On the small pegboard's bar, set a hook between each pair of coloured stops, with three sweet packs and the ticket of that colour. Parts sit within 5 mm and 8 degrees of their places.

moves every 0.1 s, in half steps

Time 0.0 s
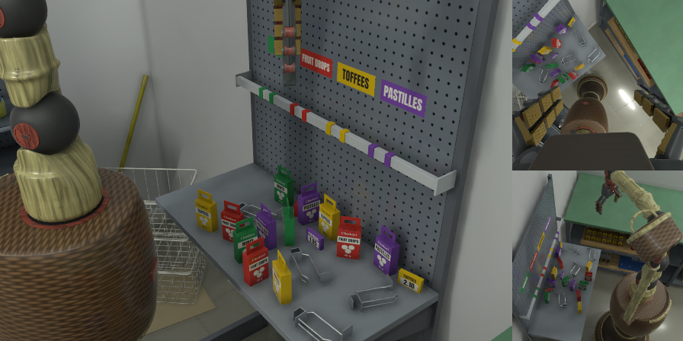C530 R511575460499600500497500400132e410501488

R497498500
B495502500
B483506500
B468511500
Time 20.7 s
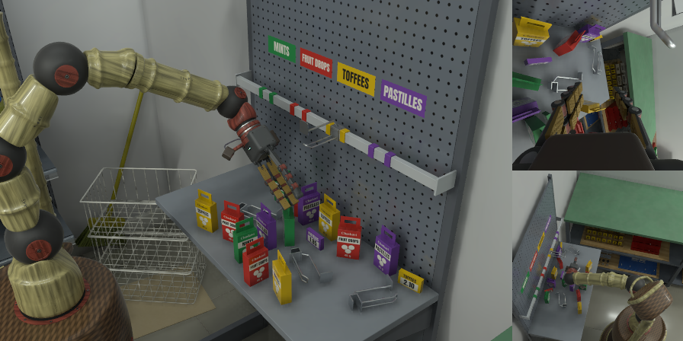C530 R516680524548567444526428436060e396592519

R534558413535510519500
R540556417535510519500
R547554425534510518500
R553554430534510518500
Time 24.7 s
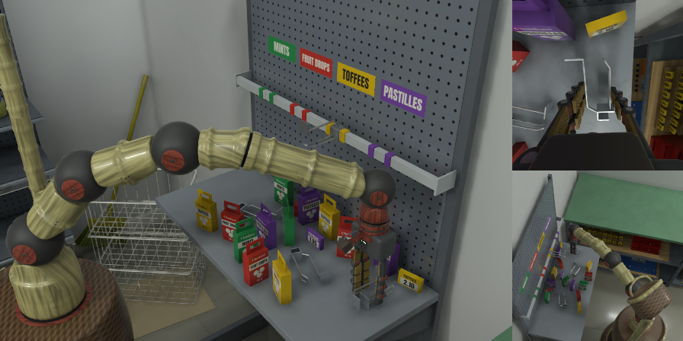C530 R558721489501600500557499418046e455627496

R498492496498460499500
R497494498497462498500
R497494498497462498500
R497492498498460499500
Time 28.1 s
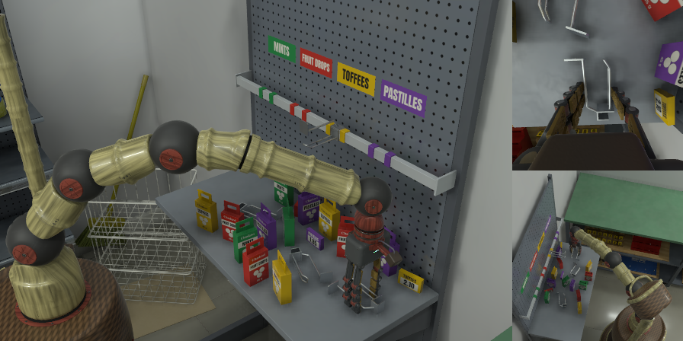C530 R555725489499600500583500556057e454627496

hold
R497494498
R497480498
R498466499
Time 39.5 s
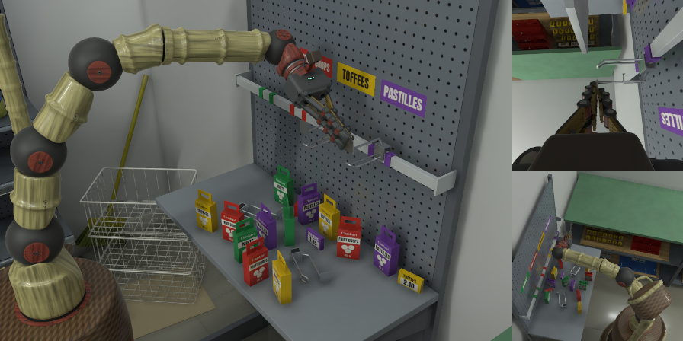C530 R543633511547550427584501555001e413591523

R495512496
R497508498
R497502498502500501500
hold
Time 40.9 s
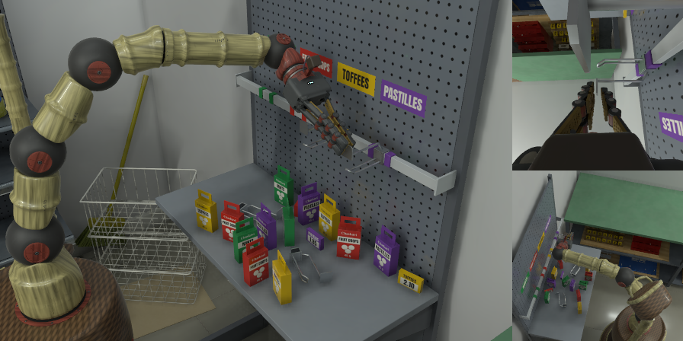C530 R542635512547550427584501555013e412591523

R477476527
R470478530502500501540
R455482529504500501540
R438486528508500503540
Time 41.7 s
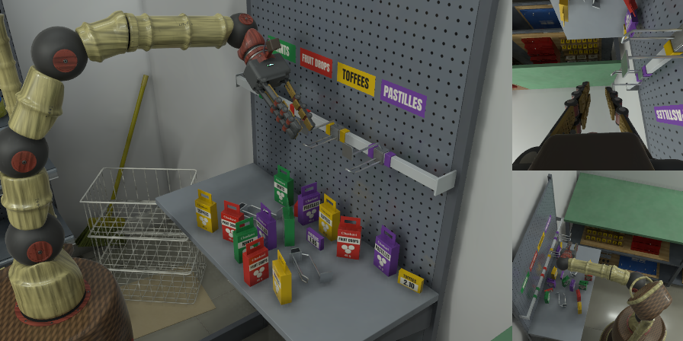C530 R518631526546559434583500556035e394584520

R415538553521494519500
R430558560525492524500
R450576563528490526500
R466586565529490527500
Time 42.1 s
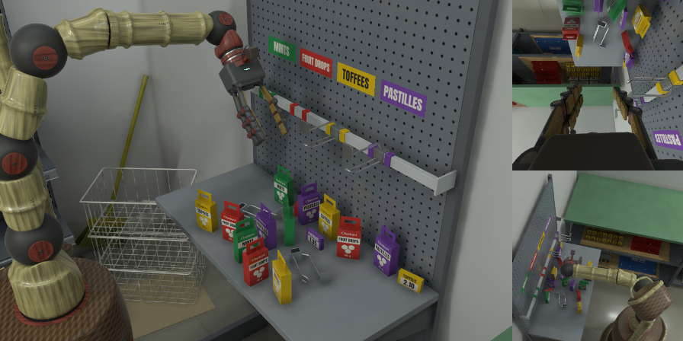C530 R503642538539575447579502561061e387582518

R480594563529488525500
R488598562529488525500
R494598558529486525500
R495600556529486525500
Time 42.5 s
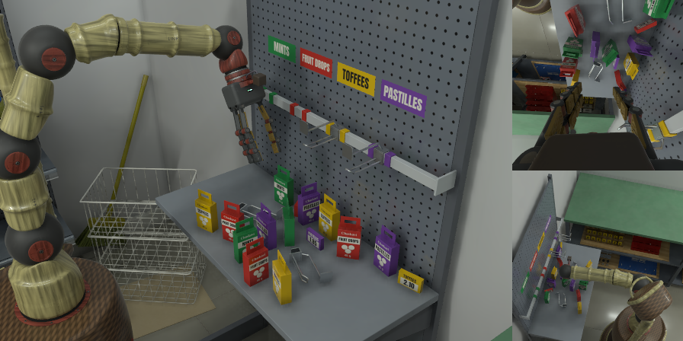C530 R500662551529589465573503568061e392583520

R497600553529486525500
R496600552529488525500
R497602550526488525500
R497604548526490525500
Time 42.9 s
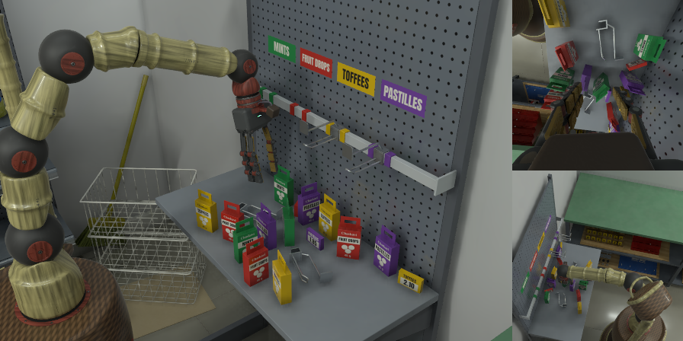C530 R499683562514598485567502574061e400587523

R496604545526490525500
R494602541526490525500
R495594534522492524500
R497580528519494522500
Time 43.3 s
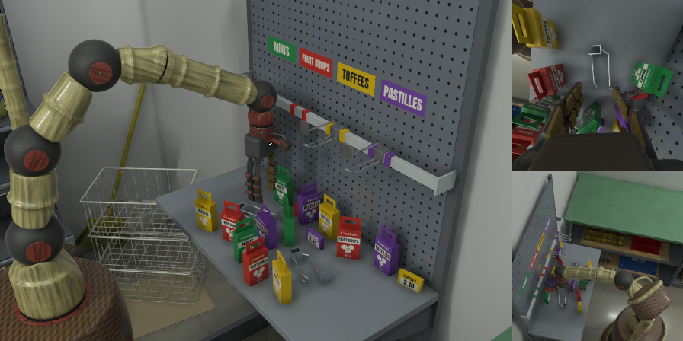C530 R498704571497600501562501579061e413594527

R498558519514496515500
R496536512510498510500
R496514505
hold
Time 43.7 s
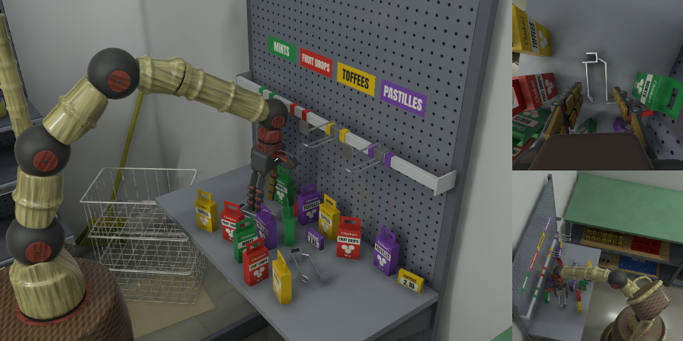C530 R498713574488599508560501580061e420599529

hold
hold
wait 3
R500496500
hold
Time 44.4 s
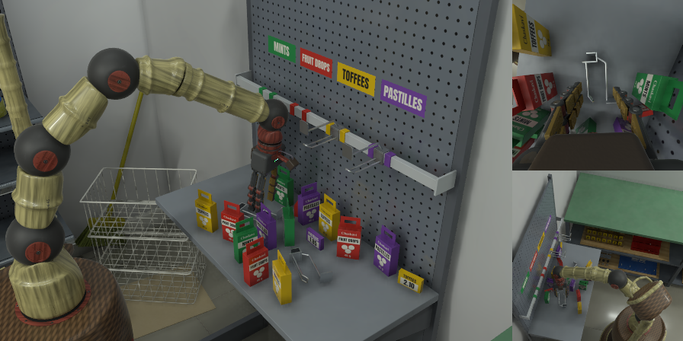C530 R498713574488599508560501580061e420599529

hold
hold
R496510499
R494526498
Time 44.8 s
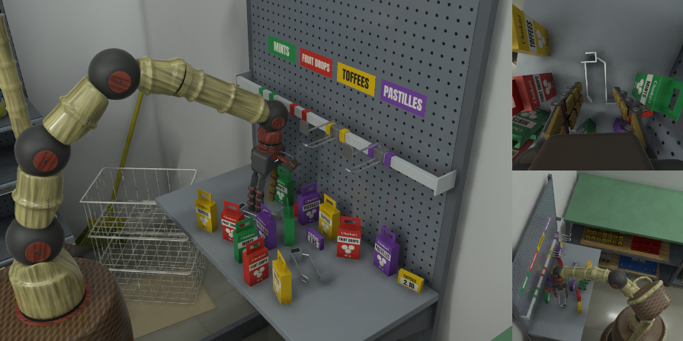C530 R498715574488599508560501580061e420599529

R493538500
R493540502500500500478
R492536501
R493528500
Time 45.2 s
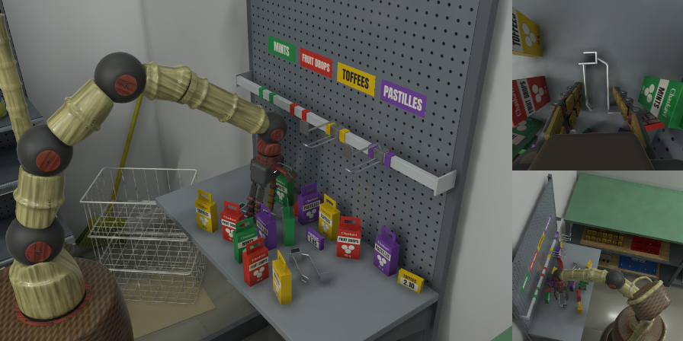C530 R497723575488599508560501580060e422602530

R496512499
hold
hold
hold
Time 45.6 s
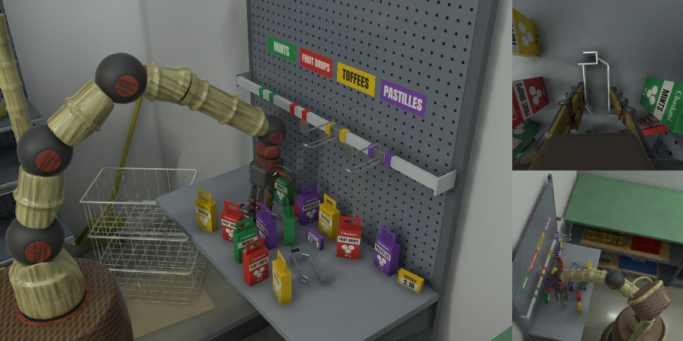C530 R497724575488599508560501580047e423602531

R500482497
R500468497501500498500
R501458498501502496490
R500456497499504494500
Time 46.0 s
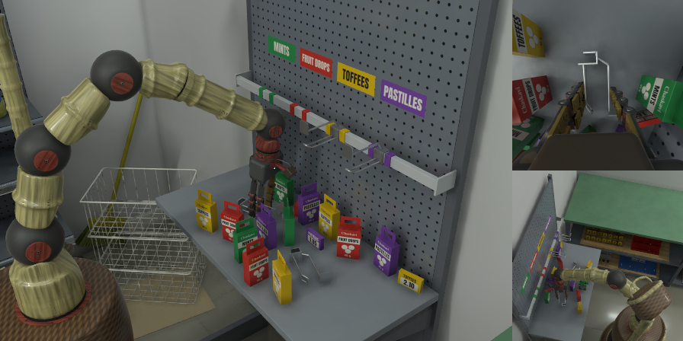C530 R497719575490599508561500579047e421600530

R500444497498510489500
R502426497497516480500
R502410497497520475500
R502400497497522470500
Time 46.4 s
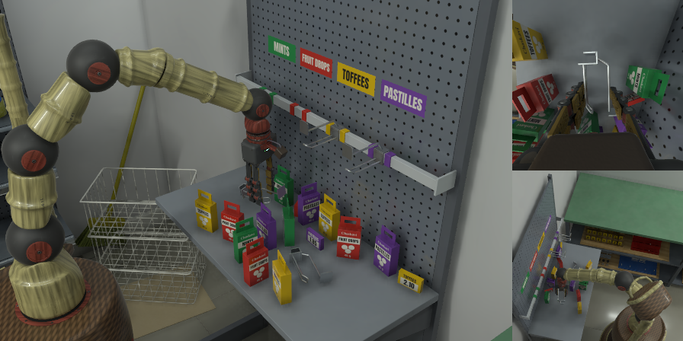C530 R498704574505600507569492572047e410593526

R506398499499524469500
R506398499499524469500
R505400496499524469500
R505400496501524468500
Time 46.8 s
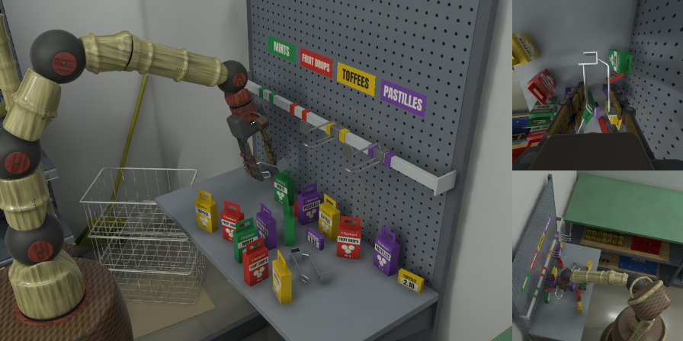C530 R499684574529596503577475559047e395586521

R504404495501524468500
R504408495501524468500
R502414497501526468500
R504418495501526468500
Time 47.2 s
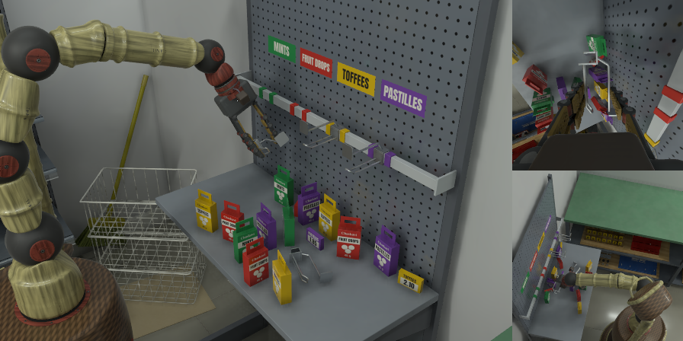C530 R500666574550587497578457545047e384583517

R504424495500526470500
R503430492500526470500
R502436491500528470500
R502440491500528470500
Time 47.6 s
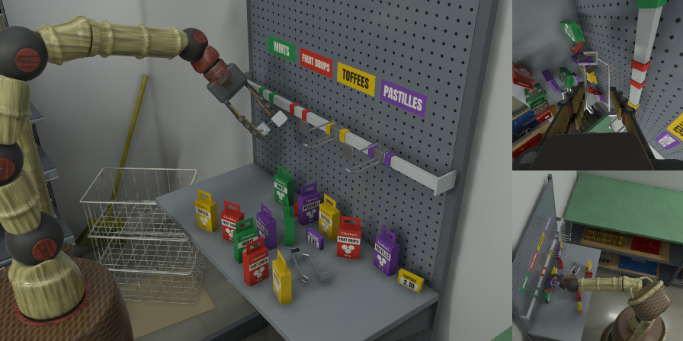C530 R501653572565574486574441530047e378582515

R502446491499528472500
R502452491497528470500
R500460490497528470500
R500464490497526468500
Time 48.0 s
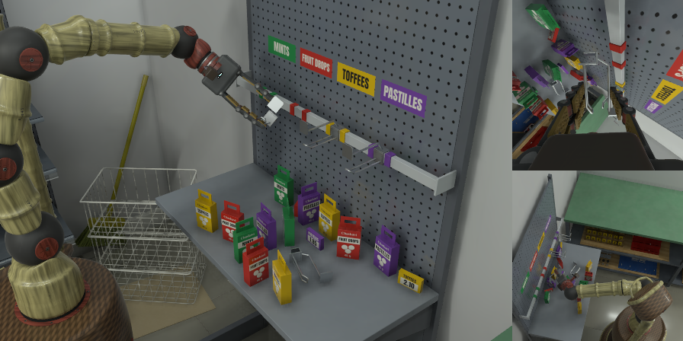C530 R502644571575559471565426518047e378583517

R500468490497526468500
R501472488497526468500
R502476491499526469500
R502478494499524469500
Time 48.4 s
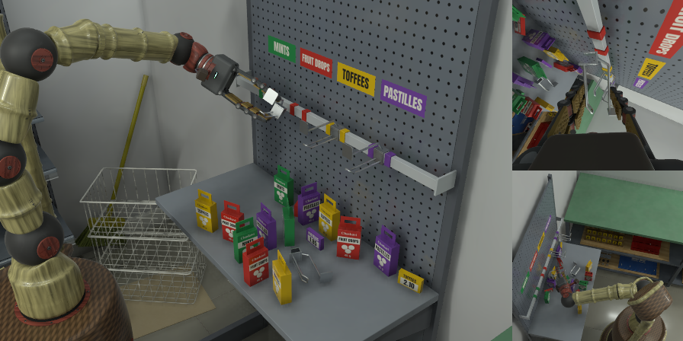C530 R503639569580541456549413508047e380585522

R502480497499524469500
R504482498497524468500
R506488502497524468500
R507490508500524467500
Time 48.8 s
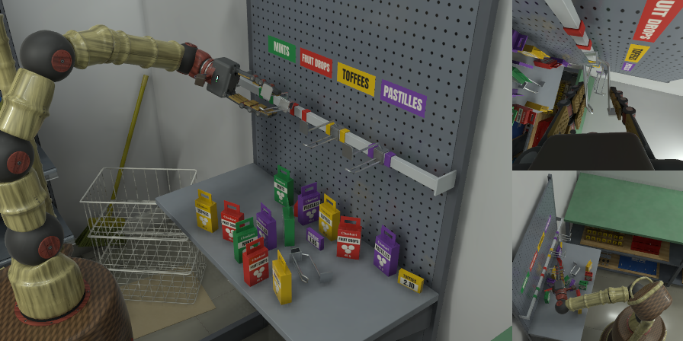C530 R504636570579522442529404503047e386589530

R509494512500526467500
R509500514499526469500
R510508520499522472500
R510508520500518477500
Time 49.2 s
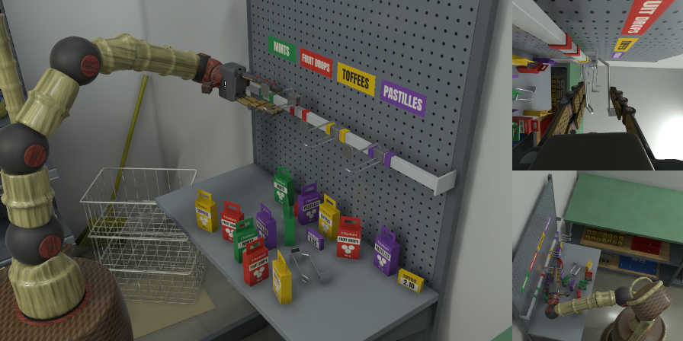C530 R507637574571506429509400500047e396596543

R506506515500514483500
R504502508501510488500
R500500503
R498498499500502497500
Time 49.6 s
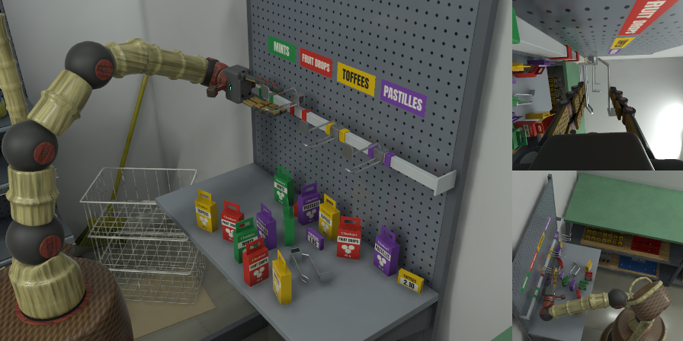C530 R508638576566502425502400499047e401601550

hold
hold
R500504500
R502510501
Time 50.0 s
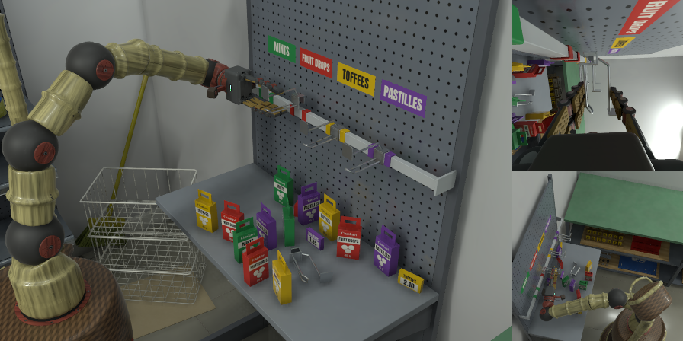C530 R508639576566501425501400499047e401601550

R503514502498500499500
R504512501
R504506501
R504500501
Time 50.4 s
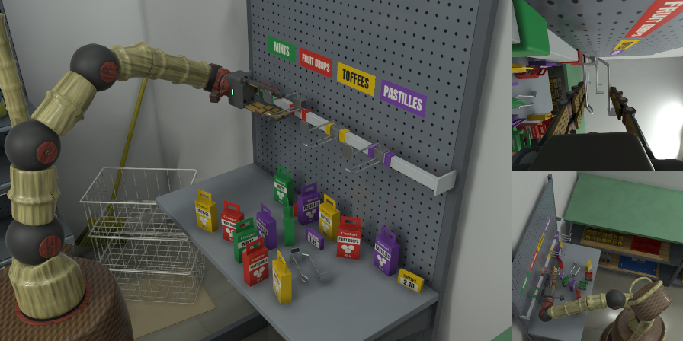C530 R510642577566500425501400500047e403603552

R502500501
R500506500
R498512499
R498516499
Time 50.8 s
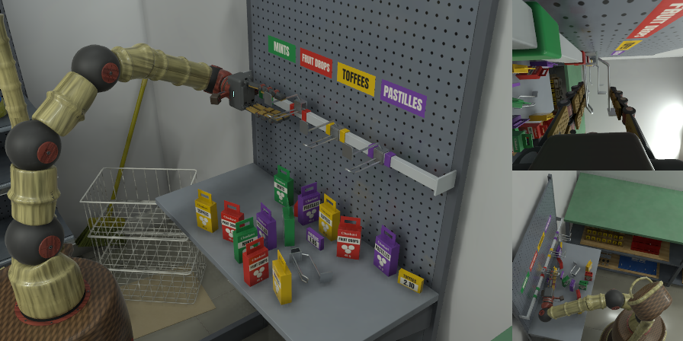C530 R510644578566501425501400500047e403604552

R498518499
R497518498
R497514498
R497508498
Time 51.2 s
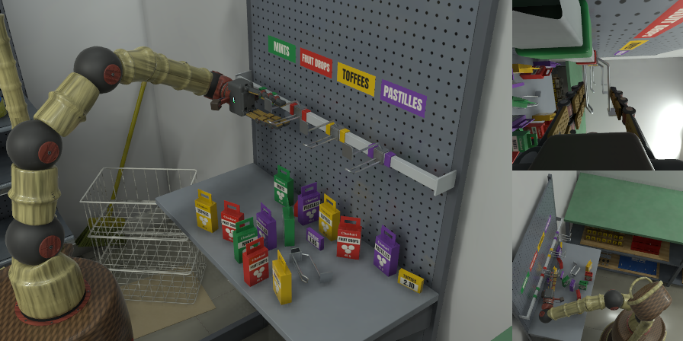C530 R510648578566500425501400500047e404605553

hold
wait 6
R495496496500500500513
hold
R497496498
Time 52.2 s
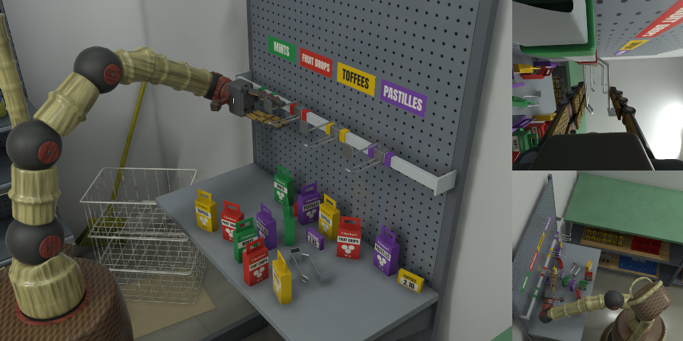C530 R510648577566500425501400500047e404605553

hold
hold
hold
hold
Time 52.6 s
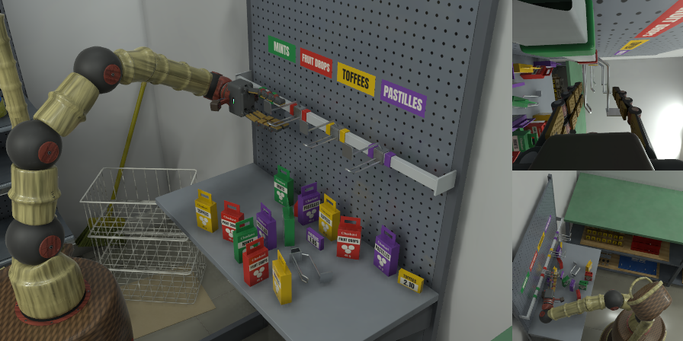C530 R510648577566500425501400500060e404605553

hold
R492496504
R482496514
R473496525
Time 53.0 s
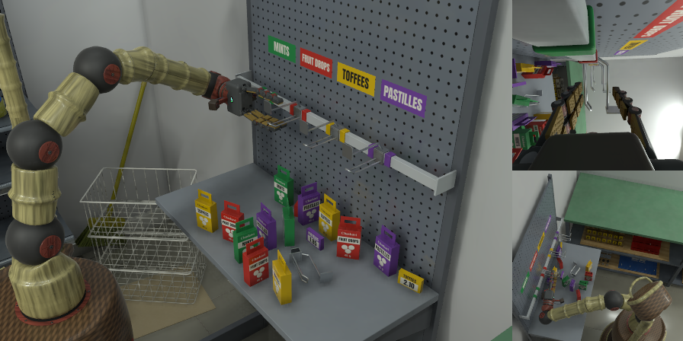C530 R507648580566500425501400500060e403605554

R471498528
R465500523502498504500
R453504519504496511500
R436506514510494517500
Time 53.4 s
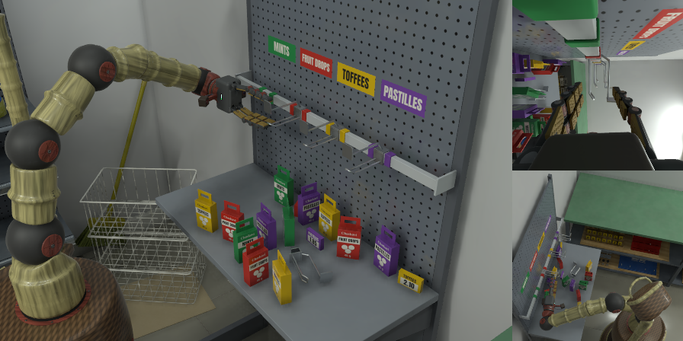C530 R500649585568505426506400498060e400604555

R421512515513490525500
R421518508515486529500
R433520499517486530500
R456524485516486532500
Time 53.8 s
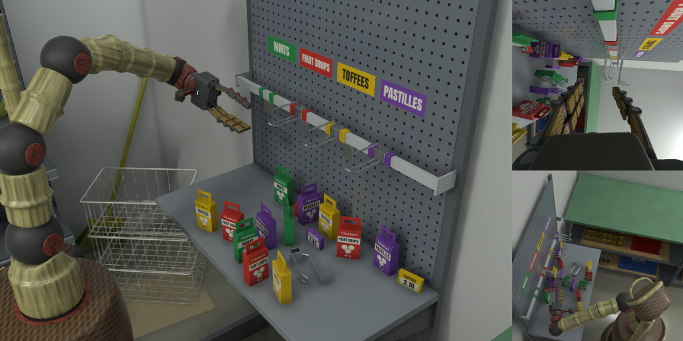C530 R485653586571526435526404490060e389597547

R480530470516486535500
R500534457516486535500
R511534448516486535500
R520536445516486535500
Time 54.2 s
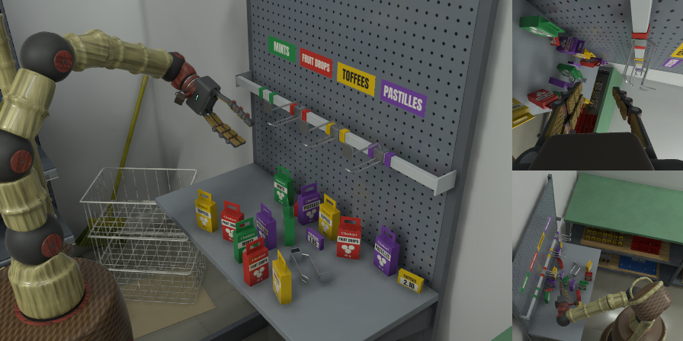C530 R486661577568550446550415484060e384590534

R526536439516484535500
R534538435517484533500
R539538432517482533500
R545540431517482530500
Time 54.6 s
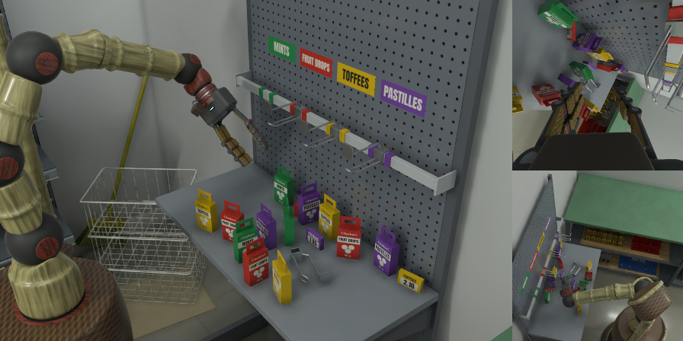C530 R493670564559571461571432482060e382587522

R547540428517480530500
R551540426517480530500
R552538424518480529500
R552540424518480529500
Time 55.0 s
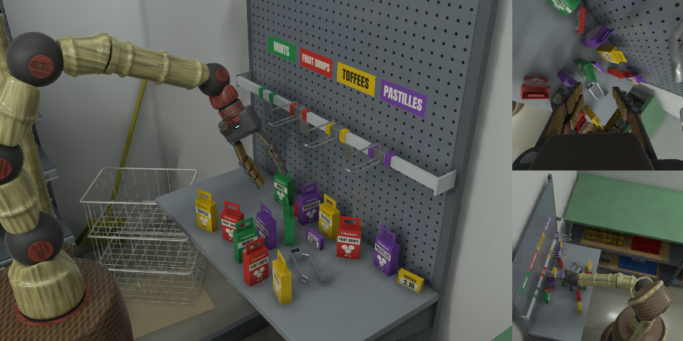C530 R504679550546586478586451485060e385585516

R552540424519478527500
R551542426519478527500
R547542428521478526500
R543544430522476524500
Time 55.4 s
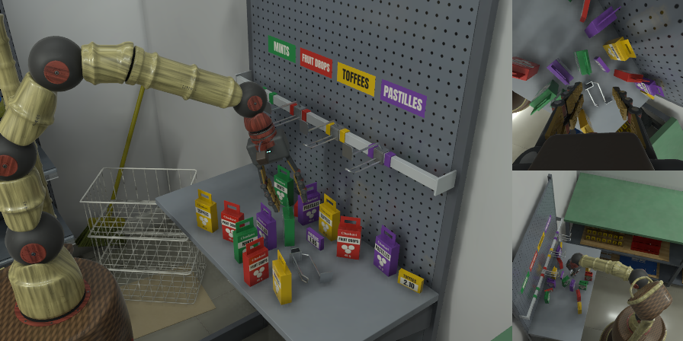C530 R515689535529596498596471494060e397587513

R542546431521476521500
R538546433521476521500
R534548438523476523500
R528550441524476521500
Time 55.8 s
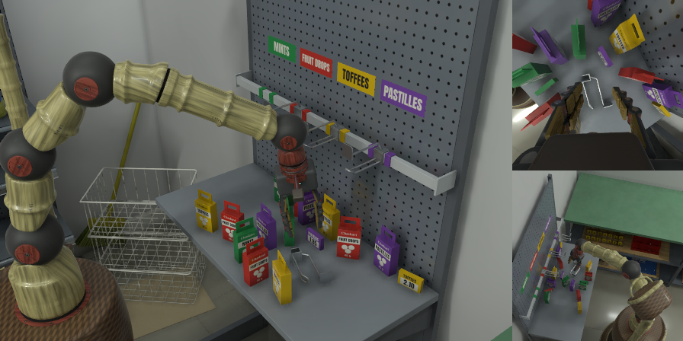C530 R524699522511598518599487507060e415593507

R522552444524476521500
R511552453521476519500
R501550463521480516500
R493540477516484512500
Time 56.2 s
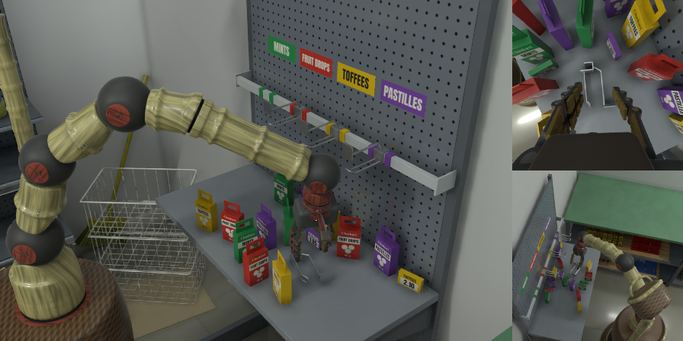C530 R526710513494594534598498521060e431603499

R489526484511490508500
R493514492506494505500
hold
hold
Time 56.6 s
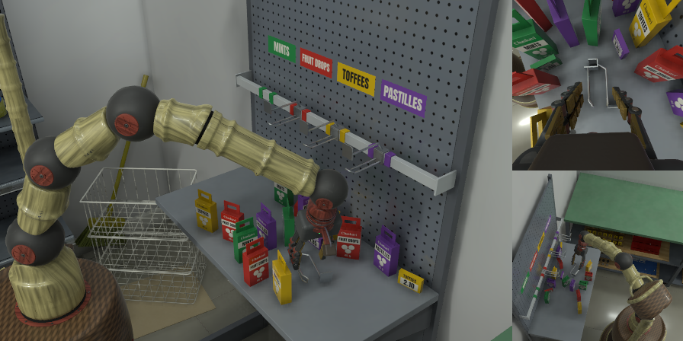C530 R525713512490592537597501525060e436607496

R498496499
hold
R496504502
R495516506
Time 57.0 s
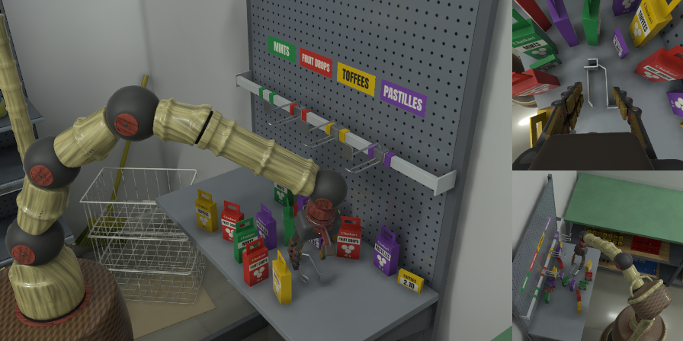C530 R525714512490592537597501525060e435607496

R494528511
R494536515
R494536515498500499480
R493530512
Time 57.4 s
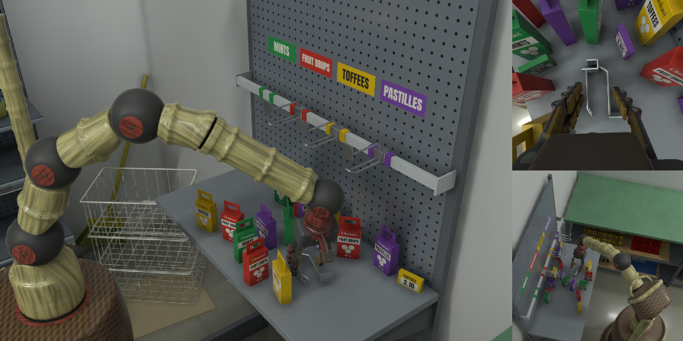C530 R524722515490593536597501525060e437609497

R497518508
hold
hold
hold
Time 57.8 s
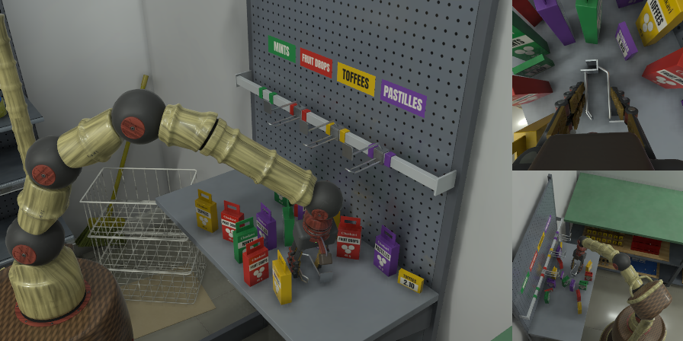C530 R524723516490593536597501525049e437610498

hold
hold
hold
hold
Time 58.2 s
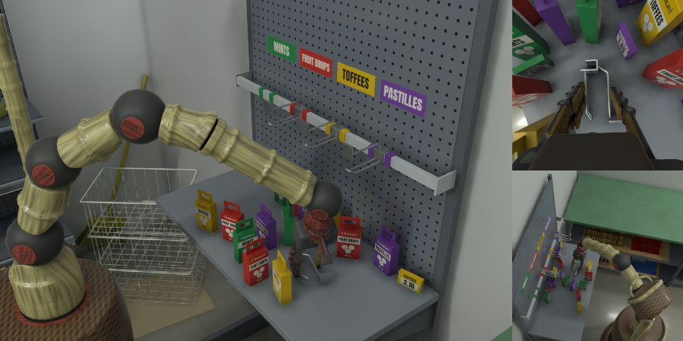C530 R524723516490593536597501525047e437610498

R498498499500500500490
hold
hold
R500500500
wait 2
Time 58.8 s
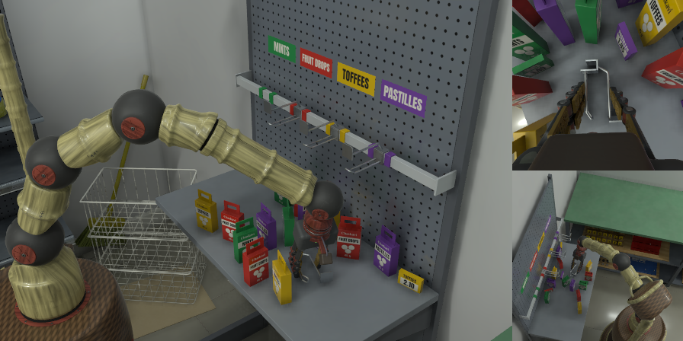C530 R524723516490593536597501525047e438610498

hold
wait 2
R497486498
R498472496
R495460496500500497500
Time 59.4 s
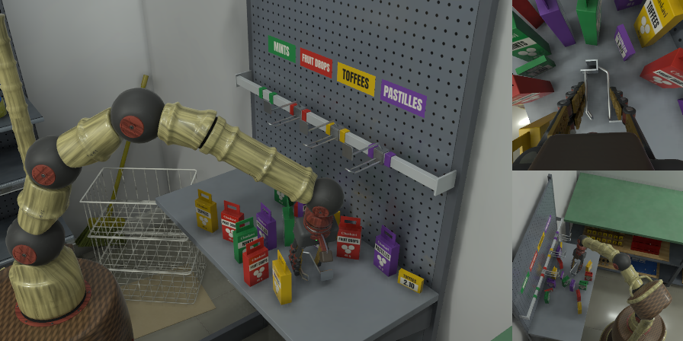C530 R524721516490593536597501525047e437609498

R491456498498502496500
R484444505492508491500
R476428512487512488500
R468408519483516480500
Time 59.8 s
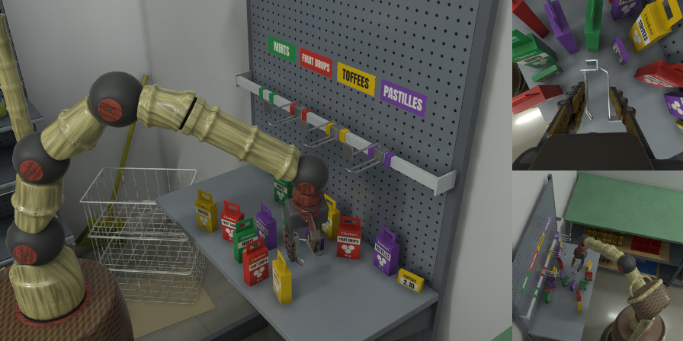C530 R521709517500595530598494519047e427601500

R463398522480518477500
R459396524479520474500
R458398529482522474500
R455404533482520474500
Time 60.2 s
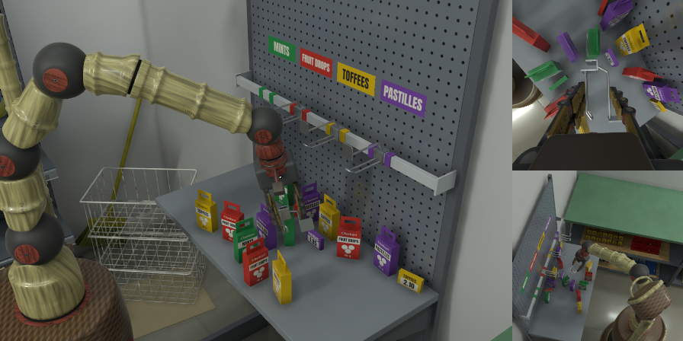C530 R512688523522596515597477506047e402588505

R452406537483520472500
R450410543483520472500
R448412549485518471500
R445416553486518469500
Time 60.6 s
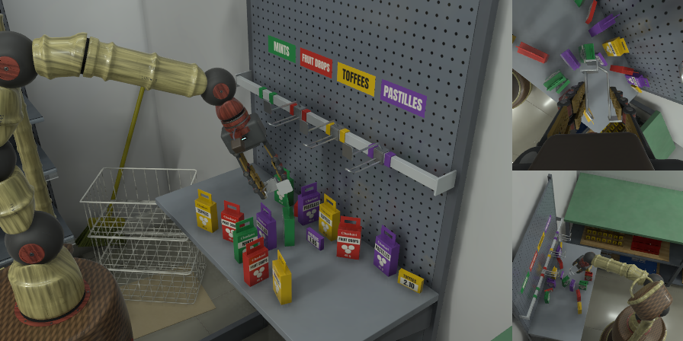C530 R502671532543590499590457498047e377582507

R442420556487518468500
R441422558489516469500
R441426561489516469500
R442428564489516469500
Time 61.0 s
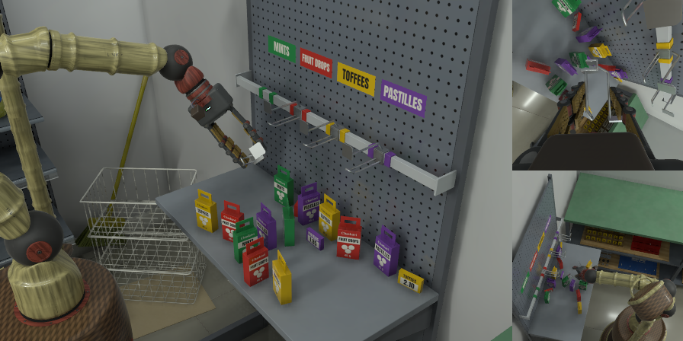C530 R490656545562577484577437493047e361582502

R444430568488516466500
R450436570488514466500
R457444573490514467500
R468450579490516467500
